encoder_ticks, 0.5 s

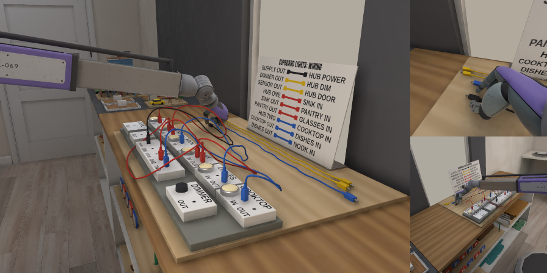R joints 1 79 292 34 -44 6, 924 96 876, 2 61 -79, 98 -18 -11, 7, tips 15 29 122, 16 66 122, 6 36 87, -8 32 78, -18 32 70. Torso joints 686. Base. Camera 224 -963 1212, 51 81 -30, 84 -54 -1
2064,2947,292,2440,1544,2116,7,15,29,122,16,66,122,6,36,87,-8,32,78,-18,32,70,686,0,0,2048

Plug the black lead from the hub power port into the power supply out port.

2063,2938,294,2445,1553,2110,3,15,33,122,15,66,122,6,36,87,-8,32,77,-18,33,70,686,0,0,2048
